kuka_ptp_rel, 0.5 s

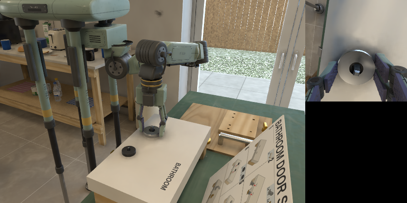R joints -6 101 74 111 73 100 158, 502 -344 137, 0 0 -100, 100 7 0, 55. Torso joints 591. Base. Camera 710 -949 529, -29 86 -42, 95 32 -1

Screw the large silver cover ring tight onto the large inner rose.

PTP_REL {A1 -0.18, A2 0.54, A3 0.46, A4 -0.03, A5 -0.35, A6 -0.68, A7 -5.70}
GRIP(70.4)
